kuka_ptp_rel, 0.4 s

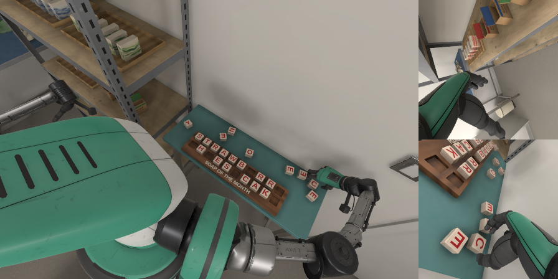R joints 50 78 -57 53 129 -72 -110, 440 -588 52, 21 -8 -97, 39 92 0, 52, tips 15 13 125, 24 80 126, 6 80 125, -10 40 66, -22 39 59. L joints 72 116 -68 135 54 -89 23, 266 546 220, -43 57 -70, -90 -35 27, 96, tips 15 12 123, 21 -106 124, 4 -106 125, -13 -107 122, -28 -104 102. Torso joints 307. Base. Camera -17 -186 879, 50 14 -85, 35 -94 5

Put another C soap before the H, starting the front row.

R: PTP_REL {A1 -0.18, A2 -0.45, A3 0.00, A4 -0.50, A5 -0.01, A6 0.14, A7 -0.33}
R: GRIP(52.4)
